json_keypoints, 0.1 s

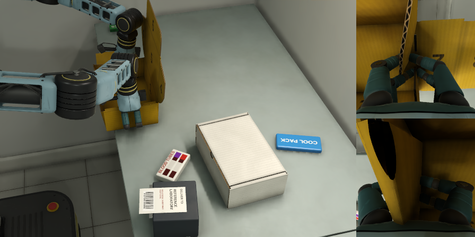R 472 -48 2, 0 -8 -100, 1 100 -8, 11, tips 19 -14 106, 19 12 105, -19 13 104, -19 -14 106. L 474 184 15, -20 1 -98, 5 100 0, 0, tips 18 -7 122, 19 -20 130, -19 -6 124, -19 7 124. Base. Camera 386 -1104 1003, 16 72 -68, 97 -23 -1
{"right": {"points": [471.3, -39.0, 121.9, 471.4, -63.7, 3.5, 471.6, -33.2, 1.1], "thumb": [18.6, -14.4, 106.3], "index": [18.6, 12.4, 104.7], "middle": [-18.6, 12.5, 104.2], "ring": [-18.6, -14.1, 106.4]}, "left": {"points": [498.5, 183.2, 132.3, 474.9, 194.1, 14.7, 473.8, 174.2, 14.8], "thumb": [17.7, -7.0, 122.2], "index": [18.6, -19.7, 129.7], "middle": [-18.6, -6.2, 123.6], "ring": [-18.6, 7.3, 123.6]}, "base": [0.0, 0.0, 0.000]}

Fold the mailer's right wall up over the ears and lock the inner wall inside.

{"right": {"points": [472.8, -41.6, 125.4, 473.0, -60.0, 6.4, 473.0, -40.1, 5.0], "thumb": [18.6, -5.3, 98.9], "index": [18.6, -1.2, 94.7], "middle": [-18.6, 0.1, 94.4], "ring": [-18.6, 1.1, 93.0]}, "left": {"points": [500.2, 183.7, 121.3, 473.4, 195.2, 4.5, 472.3, 175.3, 4.4], "thumb": [18.1, -22.4, 108.3], "index": [18.6, 1.0, 121.8], "middle": [-18.6, 4.7, 119.7], "ring": [-18.6, -5.2, 119.1]}, "base": [0.0, -0.1, 0.000]}
